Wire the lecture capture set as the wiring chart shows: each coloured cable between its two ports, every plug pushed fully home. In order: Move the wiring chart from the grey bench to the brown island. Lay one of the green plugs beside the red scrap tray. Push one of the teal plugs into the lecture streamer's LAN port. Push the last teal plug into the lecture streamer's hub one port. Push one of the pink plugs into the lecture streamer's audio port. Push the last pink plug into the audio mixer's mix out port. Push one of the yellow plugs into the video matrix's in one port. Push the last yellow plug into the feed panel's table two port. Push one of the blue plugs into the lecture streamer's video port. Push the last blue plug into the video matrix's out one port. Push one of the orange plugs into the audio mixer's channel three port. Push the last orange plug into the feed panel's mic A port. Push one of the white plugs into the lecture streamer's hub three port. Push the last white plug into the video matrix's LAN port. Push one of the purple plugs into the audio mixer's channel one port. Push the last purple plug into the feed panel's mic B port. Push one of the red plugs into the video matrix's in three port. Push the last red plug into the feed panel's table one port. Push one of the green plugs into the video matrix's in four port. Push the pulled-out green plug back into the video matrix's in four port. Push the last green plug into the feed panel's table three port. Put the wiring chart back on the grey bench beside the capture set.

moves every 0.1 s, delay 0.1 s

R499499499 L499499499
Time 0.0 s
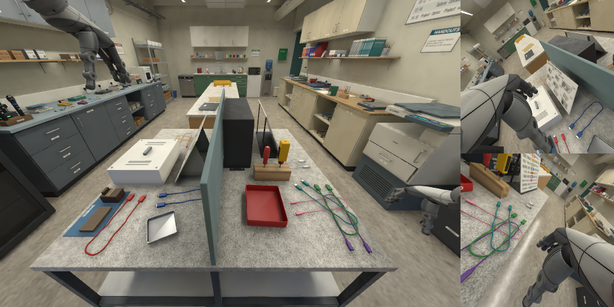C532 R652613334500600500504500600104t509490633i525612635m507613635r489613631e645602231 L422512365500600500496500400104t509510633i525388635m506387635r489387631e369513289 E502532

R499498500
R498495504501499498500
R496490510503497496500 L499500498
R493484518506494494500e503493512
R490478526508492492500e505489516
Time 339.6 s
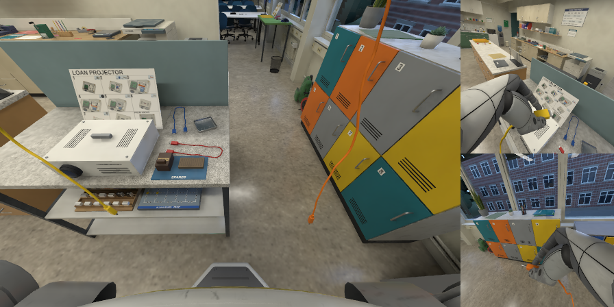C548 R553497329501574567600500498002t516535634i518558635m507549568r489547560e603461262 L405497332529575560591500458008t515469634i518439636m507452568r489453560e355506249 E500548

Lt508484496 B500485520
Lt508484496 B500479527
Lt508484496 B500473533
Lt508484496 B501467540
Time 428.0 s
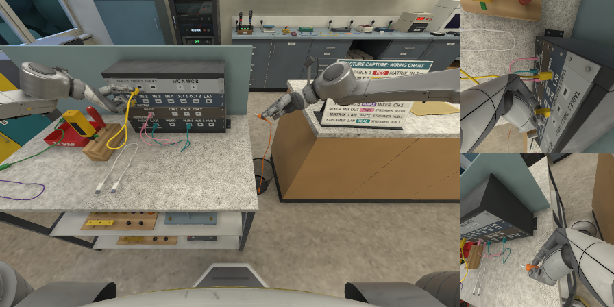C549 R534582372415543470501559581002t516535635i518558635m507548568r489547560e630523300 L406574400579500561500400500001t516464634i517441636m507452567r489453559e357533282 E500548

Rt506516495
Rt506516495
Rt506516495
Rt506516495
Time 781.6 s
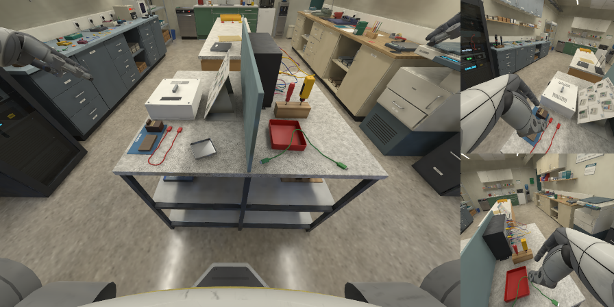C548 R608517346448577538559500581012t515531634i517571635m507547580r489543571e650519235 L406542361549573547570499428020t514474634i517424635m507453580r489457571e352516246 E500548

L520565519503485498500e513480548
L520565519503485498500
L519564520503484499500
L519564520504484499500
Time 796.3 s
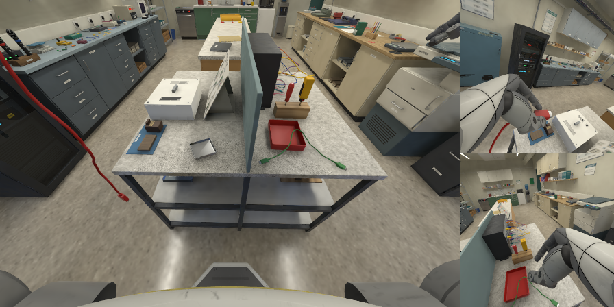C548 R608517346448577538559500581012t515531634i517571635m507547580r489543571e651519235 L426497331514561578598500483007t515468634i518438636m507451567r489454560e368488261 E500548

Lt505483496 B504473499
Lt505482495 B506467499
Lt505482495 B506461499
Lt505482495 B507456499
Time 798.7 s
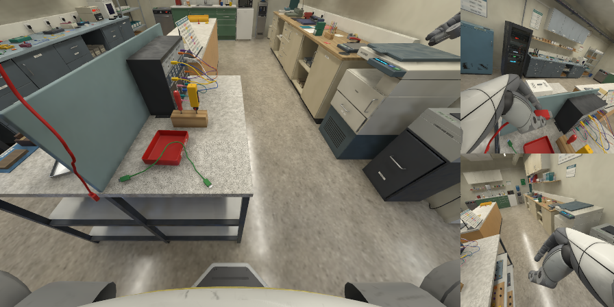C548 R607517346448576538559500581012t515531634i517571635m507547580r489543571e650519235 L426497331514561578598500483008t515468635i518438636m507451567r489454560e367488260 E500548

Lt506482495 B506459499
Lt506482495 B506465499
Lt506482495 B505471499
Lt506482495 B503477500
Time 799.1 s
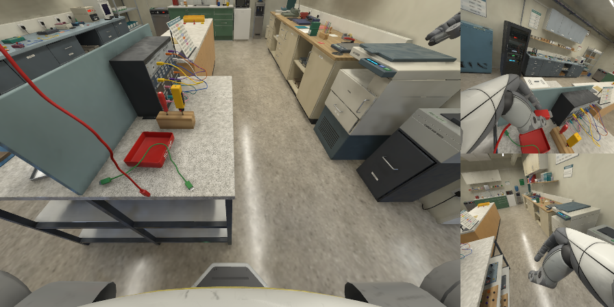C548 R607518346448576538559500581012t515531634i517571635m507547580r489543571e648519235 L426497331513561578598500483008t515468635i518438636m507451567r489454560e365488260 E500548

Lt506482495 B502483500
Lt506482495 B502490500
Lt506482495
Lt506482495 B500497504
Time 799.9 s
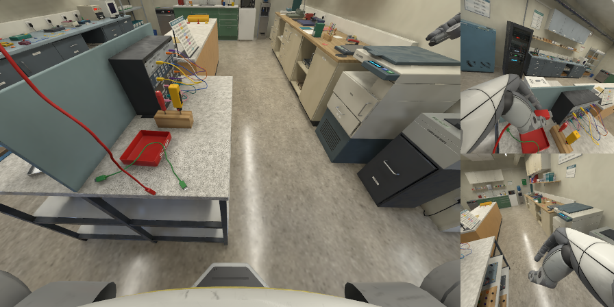C548 R608517346448577538559500581012t515531634i517571635m507547580r489543571e651519235 L426497331514561578598500483008t515468635i518438636m507451567r489454560e368487260 E500548

Lt507482495 B502473539
Lt507482495 B502469545
Lt507482495 B502465551
Lt507482495 B502461557
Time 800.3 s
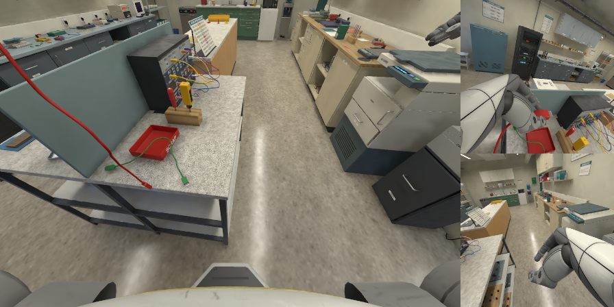C548 R608517346448577538559500581012t515531634i517571635m507547580r489543571e651519235 L426497331514562578598500483008t515468635i518438636m507451567r489454560e368487260 E500548

Lt507482495 B503456563
Lt507482495 B503453568
Lt507482495 B504450572
Lt507482495 B504448576
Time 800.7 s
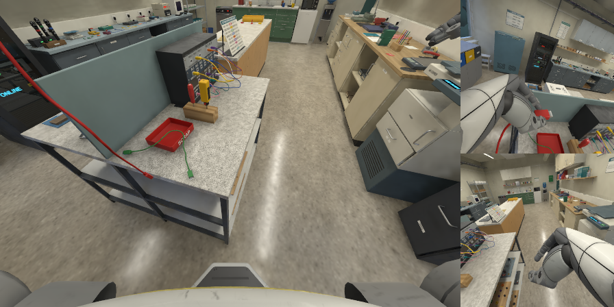C548 R608517346448576538559500581012t515531634i517571635m507547580r489543571e648519231 L426497331514561578598500483007t515468635i518438636m507451567r489454560e366488264 E500548

Lt507482495 B505445579
Lt507482495 B505443582
Lt507482495 B505441585
Lt507482495 B505441587
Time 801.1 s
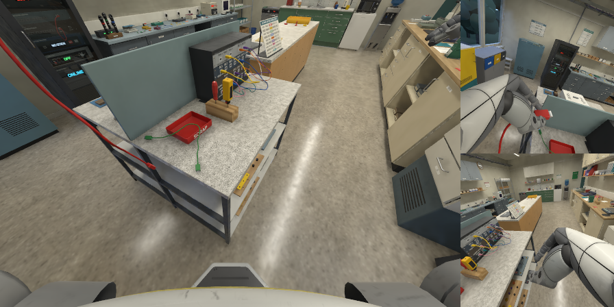C548 R608517347448577538559500581012t515531634i517571635m507547580r489543571e648518231 L426497331514561578598500483007t515468635i518438636m507451567r489454560e366488265 E500548

Lt507482495 B506440588
Lt507482495 B506439588
Lt508482495 B506439588
Lt508482495 B505440588
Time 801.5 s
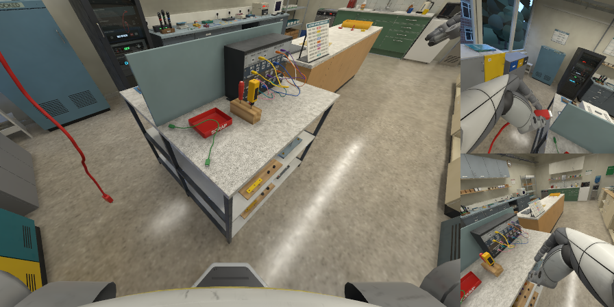C548 R608517347448576538559500581012t515531634i517571635m507547580r489543571e648518231 L426497331514561578598500483007t515468635i518438636m507451567r489454560e366488265 E500548

Lt508482495 B505440587
Lt508482495 B505442584
Lt508482495 B505443582
Lt508478493i502520492 B505445580
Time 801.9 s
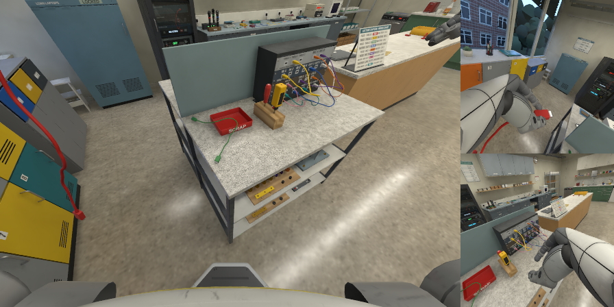C548 R608517347448576538559500581012t515531634i517571635m507547580r489543571e650519235 L426497331514561578598500483007t515468635i518438636m507451567r489454560e367488261 E500548

Lt508481494i502518493 B505447576
Lt508478493i503520492 B504450572
Lt508483495i503516494 B503453568
Lt508483495 B503457563
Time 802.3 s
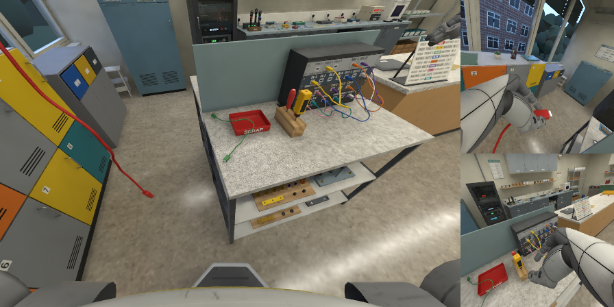C548 R608518347448576538559500581012t515531634i517571635m507547580r489543571e650518235 L426497331514562578598500483007t515468635i518438636m507452567r489454560e367488260 E500548

Lt508483495 B503461557
Lt508483495i502517494 B502465551
Lt508482495 B502469545
Lt508483495 B501473540
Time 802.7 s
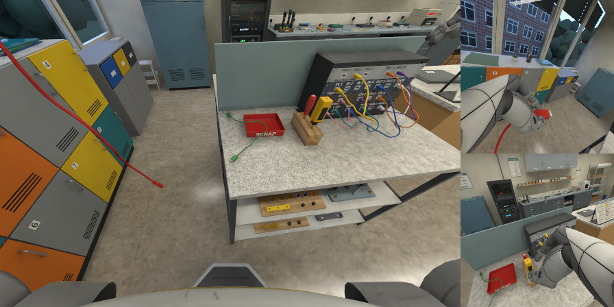C548 R607517346448576538559500581012t515531634i517571635m507547580r489543571e650518235 L426497331514561578598500483007t515468635i517437636m507452567r489454560e367488260 E500548

Lt508483496 B501477533
Lt508483496 B501482526
Lt508483495i503518493 B501487518
Lt508483495 B500492511
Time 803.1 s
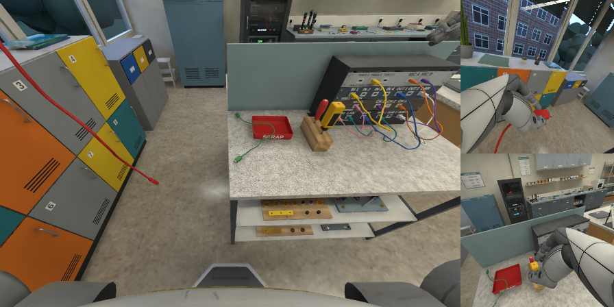C548 R607518346448576538559500581012t515531634i517571635m507547580r489543571e650518235 L426497331514561578598500483007t515468635i517437636m507452567r489454560e367488260 E500548

Lt508483495
Lt508483495i503517494 B500496501
Lt508483495 B500492500
Lt507483495 B500485500
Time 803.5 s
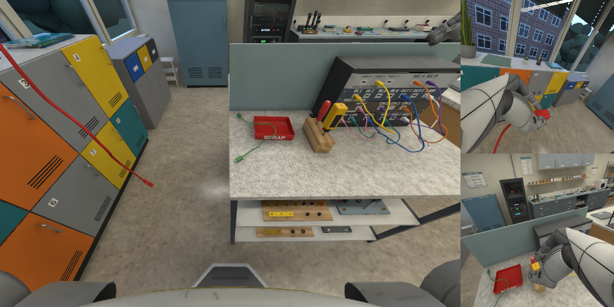C548 R608517346448577538559500581012t515531634i517571635m507547580r489543571e651519235 L426497331514561578598500483007t515468635i517438636m507452567r489454560e368488260 E500548

Lt507482495i503519493 B501479499
Lt507484495i503518493 B501473499
Lt507480494i503521492 B501467500
Lt507484496i503517494 B501461500
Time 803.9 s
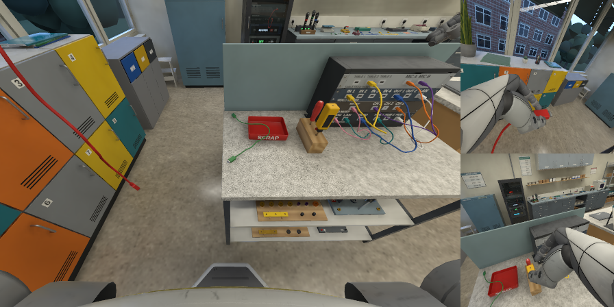C548 R608517346448577538559500581012t515531634i517571635m507547580r489543571e649519235 L426497331514561578598500482007t515468635i517438636m507452567r489454560e366488260 E500548

Lt507483496 B502456500
Lt507483496 B502452500
Lt507483495 B502447500
Lt507483495 B501443499
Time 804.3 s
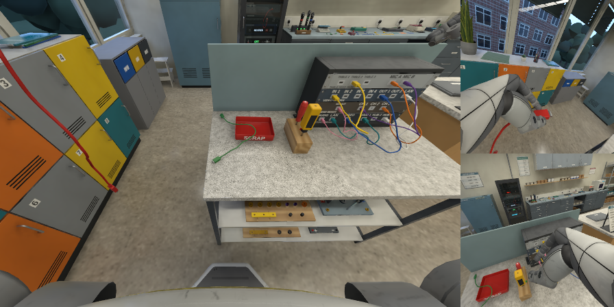C548 R608517346448577538559500581012t515531634i517571635m507547580r489543571e651519235 L426497331514561578598500483007t515468635i517437636m507452567r489454560e368488260 E500548

Lt507484495i503518493 B502439499
Lt507482495i503519493 B502436499
Lt507484495i503518493 B502432500
Lt507483495 B502430500
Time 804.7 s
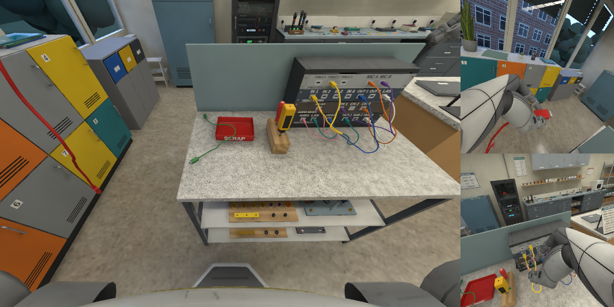C548 R608517346448577538559500581012t515531634i517571635m507547580r489543571e647519235 L426497331514561578598500483007t515468635i517438636m507452567r489454560e364487260 E500548

Lt507483495 B503428500
Lt506483496 B502427499
Lt506483496 B502426499
Lt506483496 B502425499
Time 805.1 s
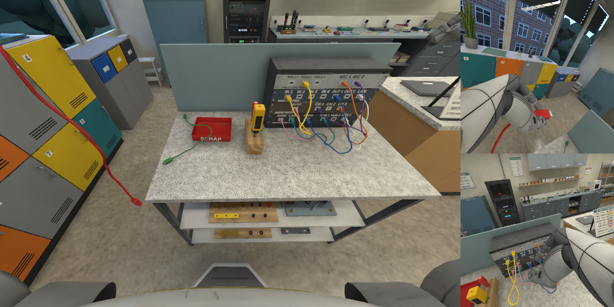C548 R608517346448577538559500581012t515531634i517571635m507547580r489543571e650519235 L426497331514562578598500483008t515469635i518438636m507452567r489454560e367487260 E500548

Lt507483495i502517494 B503425500
Lt507483495 B503427500
Lt507483495 B502428500
Lt506483495 B502430499
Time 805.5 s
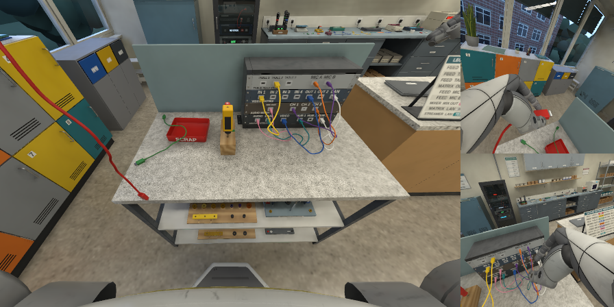C548 R608518346448576538559500581012t515531634i517571635m507547580r489543571e650519235 L426497331514562578598500483007t515468635i517437636m507452567r489454560e367487260 E500548

Lt506484495 B502432499
Lt506484495 B502434499
Lt506484495 B502437500
Lt506483496 B502441500
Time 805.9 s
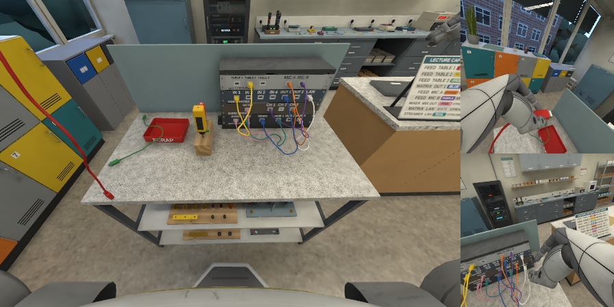C548 R608517346448576538559500581012t515531634i517571635m507547580r489543571e647519235 L426497331514561578598500483007t515468634i517438636m507452567r489454560e364487260 E500548

Lt506483496 B502446500
Lt506483496 B502450499
Lt506483495 B501455500
Lt506483495 B501460500
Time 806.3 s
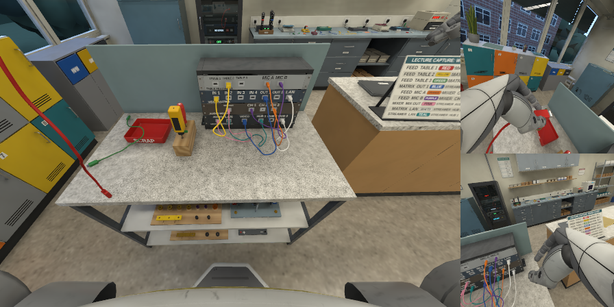C548 R607517346448576538559500581012t515531634i517571635m507547580r489543571e647518235 L426497331514562578598500483007t515468635i517438636m507452567r489454560e364488260 E500548

Lt506483495 B501465500
Lt506484495i503518493 B501471499
Lt506484495 B501477500
Lt506484495 B501483500
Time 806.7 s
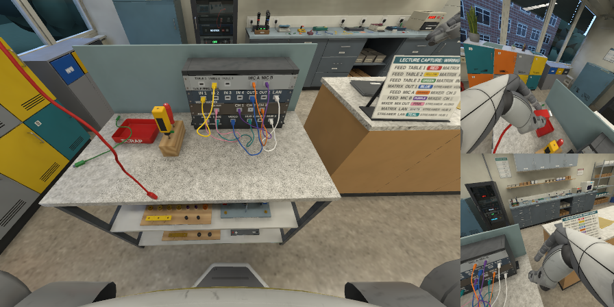C548 R607518346448576538559500581012t515531634i517571635m507547580r489543571e648519235 L426497331513562578598500483007t515468635i517438636m507452567r489454560e365488260 E500548

Lt506483496 B500489500
Lt506483496i503517494
Lt506483496
Lt506482496
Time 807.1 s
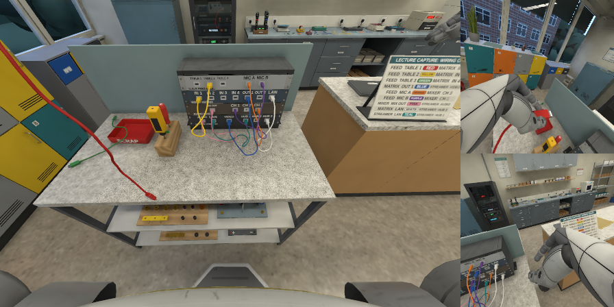C548 R607518346448576538559500581012t515531634i517571635m507547580r489543571e650518235 L426497331513562578598500483008t515469635i517438636m507452567r489454560e367488260 E500548

Lt506483495
Lt506483495
Lt506483495i503518493
Lt505484495
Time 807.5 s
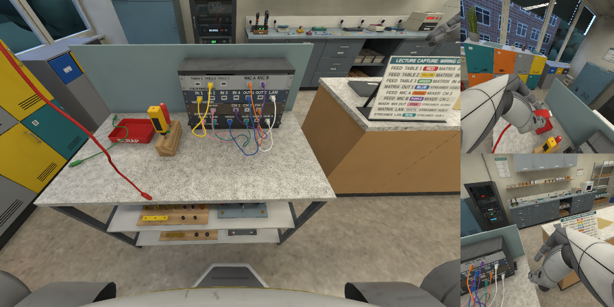C548 R608518346448576538559500581012t515531634i517571635m507547580r489543571e650519235 L426497331514562578598500483007t515468635i517438636m507452567r489454560e367487260 E500548

Lt505484495
Lt505483495
Lt506483496
Lt505483496
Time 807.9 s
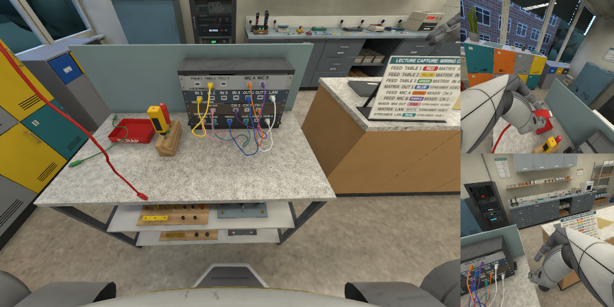C548 R608517346448576538559500581012t515531634i517571635m507547580r489543571e650519235 L426497331514561578598500483008t515469635i517438636m507452567r489454560e367487260 E500548

Lt505483496
Lt505482495
Lt505482495
Lt505482495
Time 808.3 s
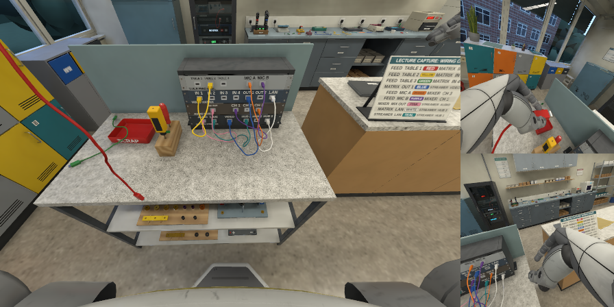C548 R608517346448576538559500581012t515531634i517571635m507547580r489543571e650519235 L426497331514562578598500483008t515469635i517438636m507452567r489454560e367487260 E500548

Lt505483495
Lt505483495
Lt505483495
Lt505483495
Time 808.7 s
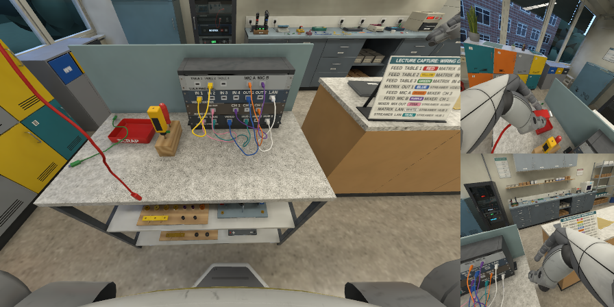C548 R608517346448576538559500581012t515531634i517571635m507547580r489543571e650519235 L426497331514561578598500483008t515469635i517438636m507452567r489454560e367487260 E500548

Lt505483495
Lt505483495
Lt505483496
Lt505483496
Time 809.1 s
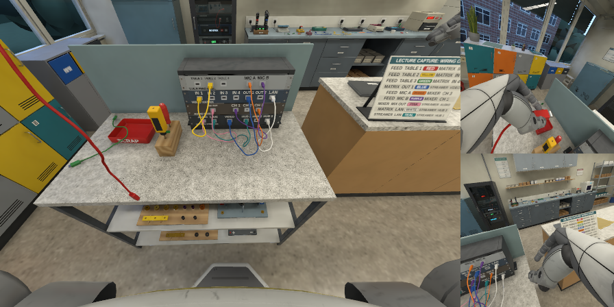C548 R608517346448576538559500581012t515531634i517571635m507547580r489543571e650519235 L426497331514561578598500483008t515469635i517438636m507452567r489454560e367487260 E500548

Lt505483496
Lt505482495
Lt505482495
Lt505482495
